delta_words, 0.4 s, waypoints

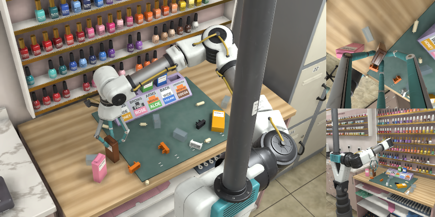R -148 1099 991, 0 100 0, 72 0 69, 27, tips 0 -23 199, 14 12 198, -13 12 198. Base. Camera 1192, 2 68 73, 100 -4 0

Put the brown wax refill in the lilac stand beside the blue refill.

R right 13 up 44 away 18 ccw 4 close 15t500516495i492487496m507486496 B500500500
